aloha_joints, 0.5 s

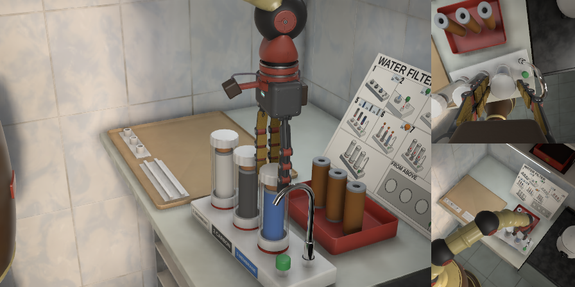R joints 10 34 34 76 0 35 -10, 653 -105 991, 0 0 -100, 0 -100 0, 66. Torso joints 426. Base. Camera 329 -956 1471, 22 88 -42, 97 -25 -1
[0.170, 0.601, 0.600, 1.318, 0.006, 0.617, -0.173, 0.50, 0.426, 0.000, 0.000, 0.000]

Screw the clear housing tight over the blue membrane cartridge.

[0.169, 0.602, 0.600, 1.315, 0.007, 0.618, -1.273, 0.50, 0.426, 0.000, 0.000, 0.000]
